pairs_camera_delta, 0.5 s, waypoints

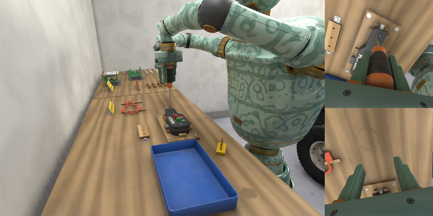R 22 -146 1021, 5 93 35, 98 -12 18, 50. L 31 -128 829, 4 94 35, 91 -18 37, 29. Base. Camera 375, -5 -93 -35

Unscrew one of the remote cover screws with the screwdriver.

R: position x=+0 y=+0 z=+0 | L: position x=-2 y=+0 z=+1 rotation rx=-2.7 ry=-63.0 rz=-23.6 grip=-29 | base forward=+0 left=+0 turn_left=+0.0
